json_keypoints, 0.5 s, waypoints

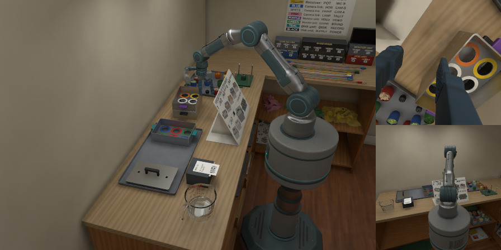R 611 -241 152, 0 0 -100, 91 42 0, 58. Base. Camera 156 1406 1116, 26 -77 -58, -95 -30 -3
{"arm": {"points": [610.8, -241.8, 272.5, 575.5, -257.7, 152.4, 646.3, -224.9, 152.6]}, "base": [0.0, 0.0, 0.000]}

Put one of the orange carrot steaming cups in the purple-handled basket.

{"arm": {"points": [610.8, -240.9, 272.7, 575.5, -256.7, 152.6, 646.3, -224.0, 152.8]}, "base": [0.0, -43.7, 0.000]}
